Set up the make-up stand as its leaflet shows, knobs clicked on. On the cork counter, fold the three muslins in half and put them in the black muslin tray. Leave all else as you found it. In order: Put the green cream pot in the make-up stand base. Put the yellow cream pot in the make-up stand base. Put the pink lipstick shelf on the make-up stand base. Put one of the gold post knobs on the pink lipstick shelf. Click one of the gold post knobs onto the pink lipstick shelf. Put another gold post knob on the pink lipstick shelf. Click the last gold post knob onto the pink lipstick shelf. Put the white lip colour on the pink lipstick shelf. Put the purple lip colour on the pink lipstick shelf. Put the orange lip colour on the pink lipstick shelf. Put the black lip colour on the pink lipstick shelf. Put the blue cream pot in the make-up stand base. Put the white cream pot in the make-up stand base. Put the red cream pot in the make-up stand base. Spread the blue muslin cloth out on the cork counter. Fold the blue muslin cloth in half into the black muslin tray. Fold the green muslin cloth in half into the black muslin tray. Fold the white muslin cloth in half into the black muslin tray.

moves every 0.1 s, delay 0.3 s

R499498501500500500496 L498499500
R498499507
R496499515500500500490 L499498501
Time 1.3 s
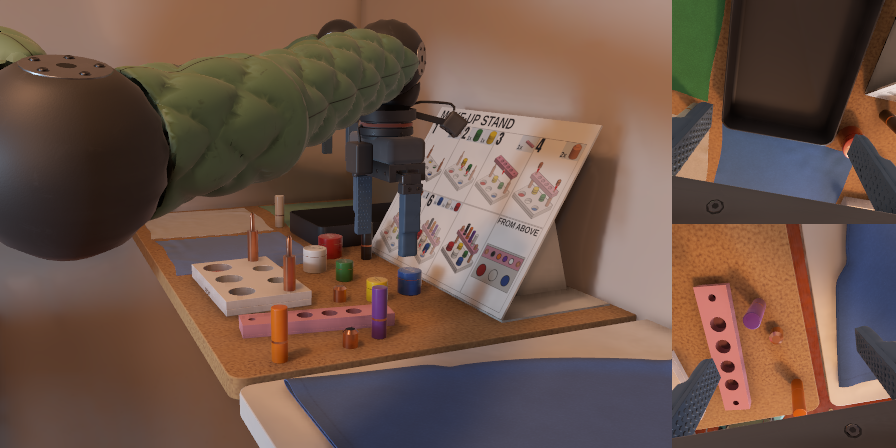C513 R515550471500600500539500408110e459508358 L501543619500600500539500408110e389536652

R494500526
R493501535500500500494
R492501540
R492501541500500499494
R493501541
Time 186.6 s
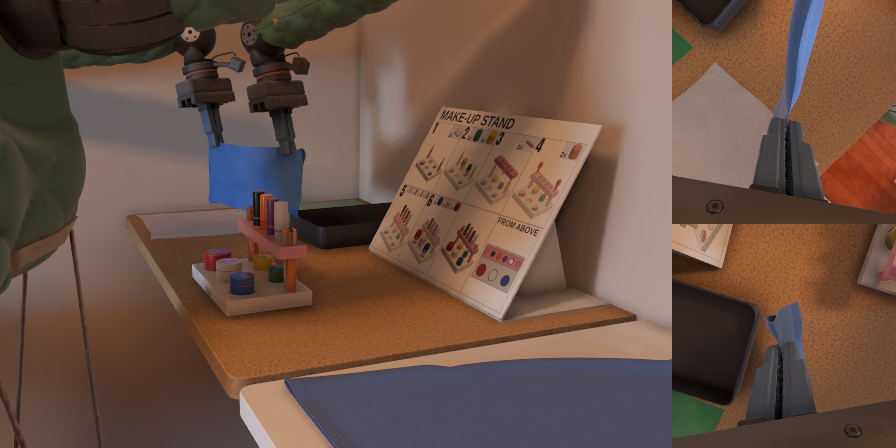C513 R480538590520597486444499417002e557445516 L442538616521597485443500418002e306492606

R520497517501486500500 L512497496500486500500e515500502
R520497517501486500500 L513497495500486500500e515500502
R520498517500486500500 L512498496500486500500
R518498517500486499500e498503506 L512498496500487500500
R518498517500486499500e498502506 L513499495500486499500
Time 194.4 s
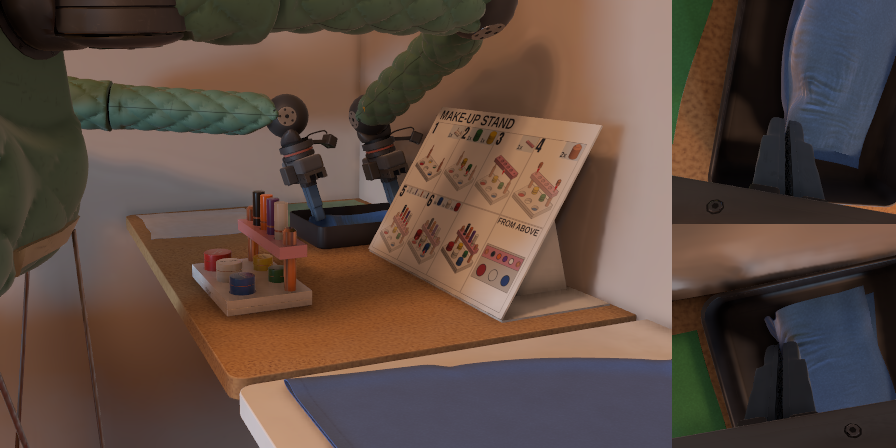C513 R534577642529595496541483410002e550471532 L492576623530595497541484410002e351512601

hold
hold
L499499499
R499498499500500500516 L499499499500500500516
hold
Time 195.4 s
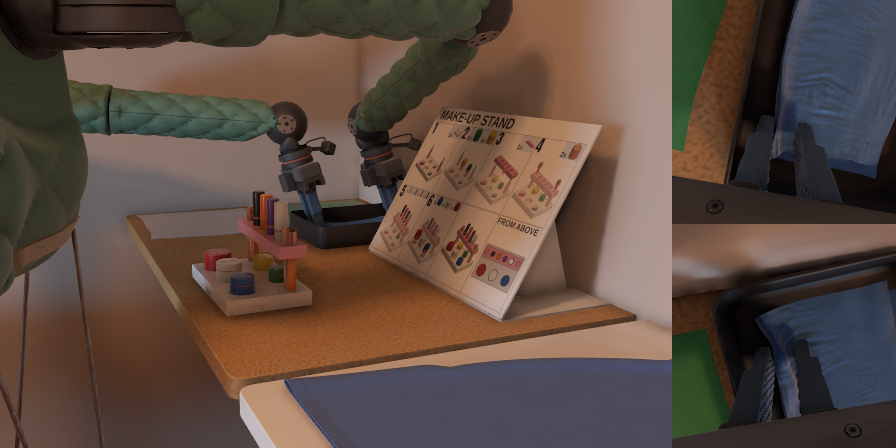C513 R533580644528596498541486410018e549473533 L491579625529596498541486410018e351513601

hold
R499497499
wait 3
R498491499 L497491499501500500500
R496483499501500500504e496497504 L495483499502500500504
R494474499503500501500e499493501 L493474500503500501500e501488503
R492469499504500502510e501492499 L491470500503500502506e502483504
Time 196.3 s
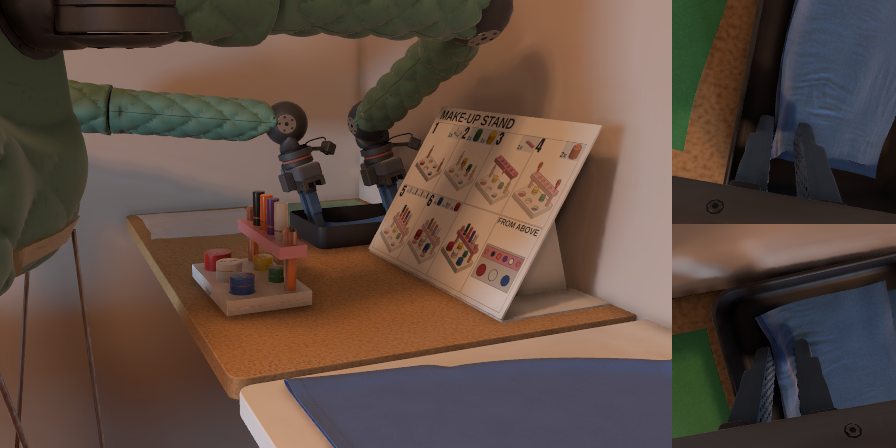C513 R533579644528596498541486410018e549473533 L491579625529596498541486410018e351513601

R491466501504500502500 L491466500504500502500e501480504
R490469501504500502508 L490470501504500502508e501483504
R491468503504500502500 L489468503505501502500
R491470502504501502504 L489470503504501502504
R492475502504501502500 L492475502503500502500
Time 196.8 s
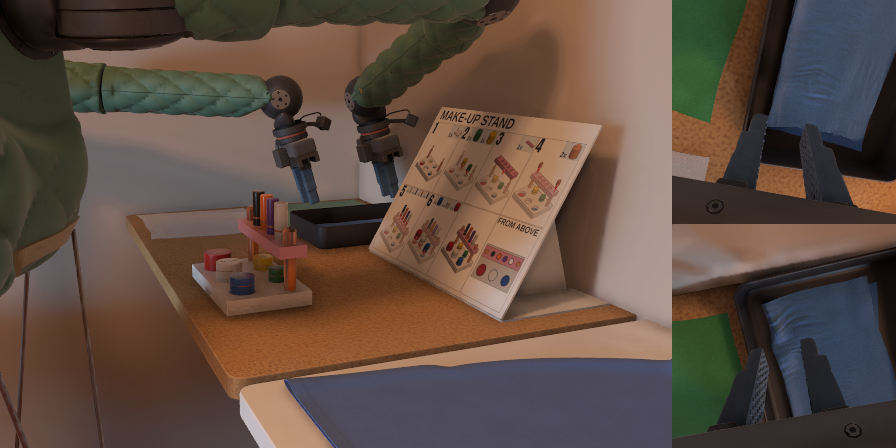C513 R529565645526596504542492409036e551466529 L487565625527596504542493409036e347504604

R494484501503500501500 L494483500503500501500
R497491500 L496491500
R499495500
hold
R499498499
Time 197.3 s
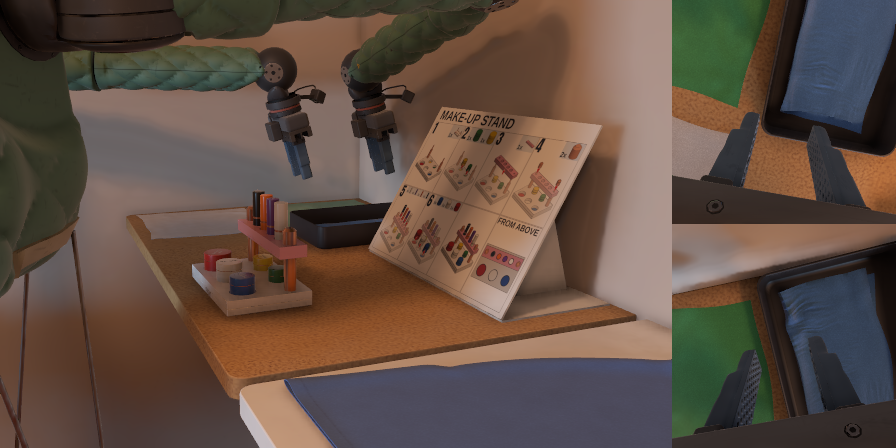C513 R526554646523597510541500409040e554462525 L483553627524596511541500409040e344495606

R498498500 L499498500
R497499507 L497498507
R494499516500501500500 L494499517500501500500
R491501526 L490501528
R489502533500501500503 L489503535500501500503e505503499
R489504535500501500500 L488505538500501500500
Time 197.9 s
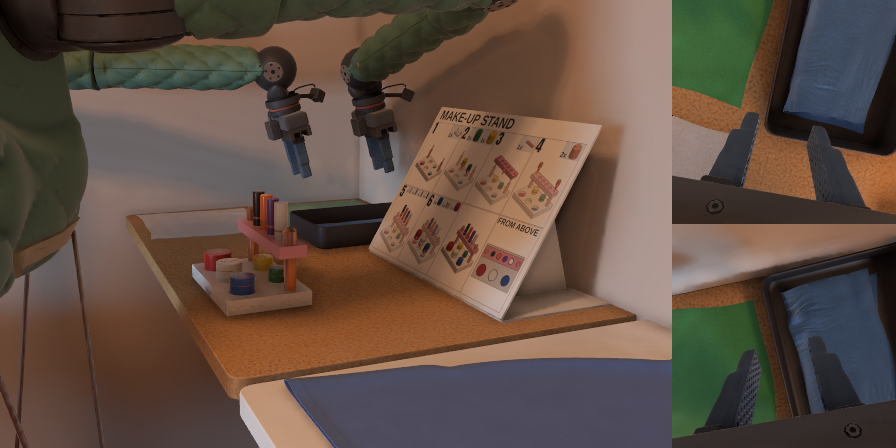C513 R526553648523597510541500409040e553462527 L483553628524596511541500409040e344495606

R490505534501502500500 L489506537500502500500
R491508533 L489508535
R491511532500501499500 L490510534501501500500
R491514532500501499500 L491515533501501500500
R491519530 L491519532e516512495
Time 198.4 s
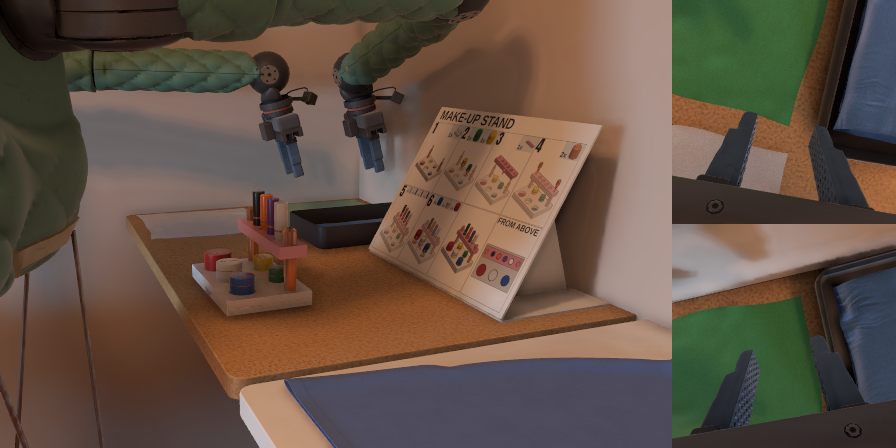C513 R521556664523597509539500408043e542465541 L478556646524597509539499408043e342495606

R493523526501501500500 L492523528500501499500e519514495
R494527521 L494526523
R496528515 L496529516501501500500
R498527510 L497527511
R499521505 L498521505
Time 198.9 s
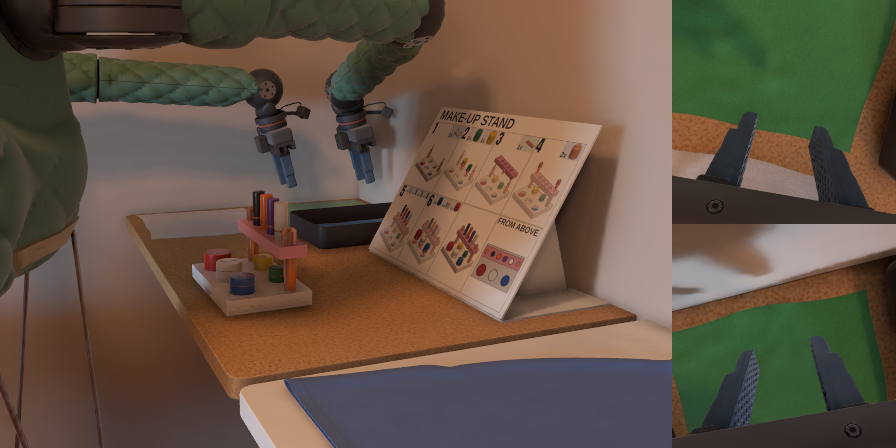C513 R517566681523597508537499407043e526475555 L473566664524597509537499407043e345500605

R499515501 L498515502
R498507499 L499507500
R499500499
R499497499500501499500
hold
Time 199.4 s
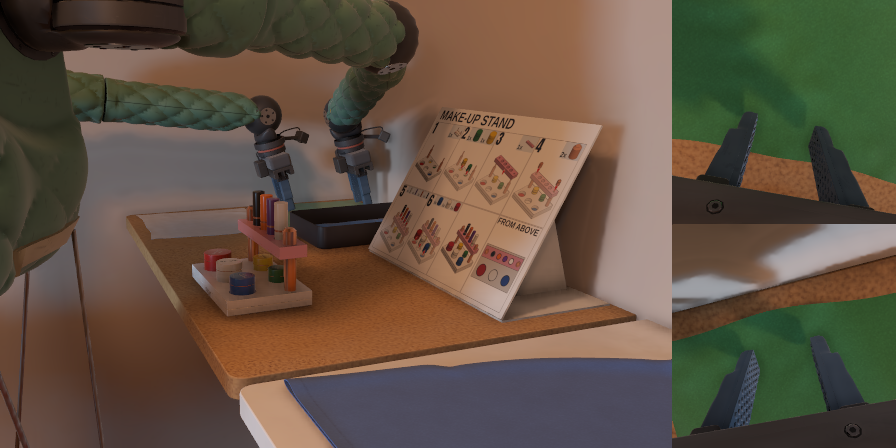C513 R516580687523597509537500407043e518485561 L472580670524597509536500407043e349507603

hold
R500501499501500500500 L500502499
R501504499 L500505499
R501505499 L499505499
R499503499 L499503499
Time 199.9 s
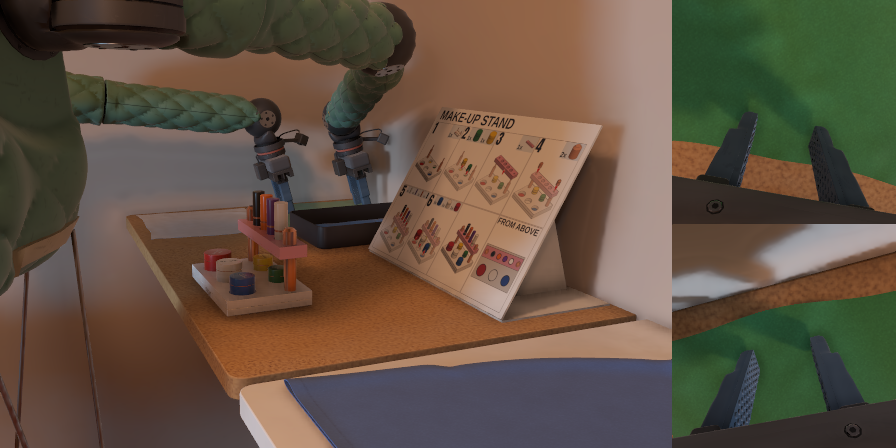C513 R516581687524597508536499407043e517485561 L472580670524597509536500407043e349508603

hold
hold
R499501499500500500495 L499502499500500500495
hold
hold
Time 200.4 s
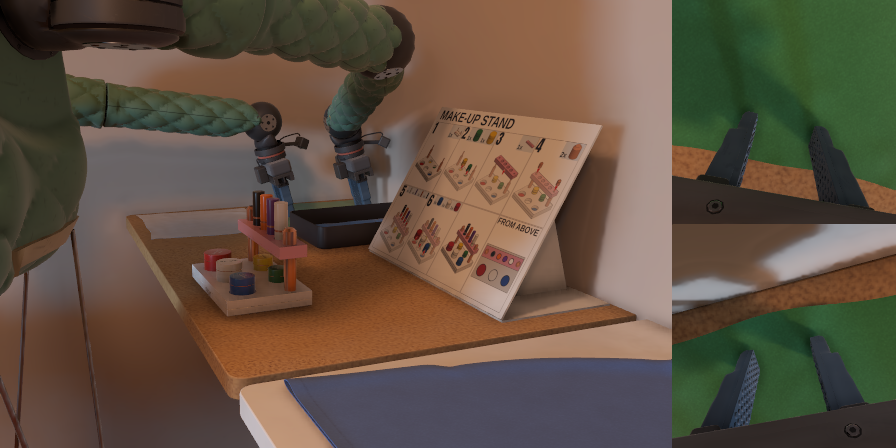C513 R517582687524597509536500407043e516486561 L472582670524597509536500407043e350509602

hold
R498501499500500500492 L499502499500500500492
hold
hold
R498501498500500500493 L499502499500500500492
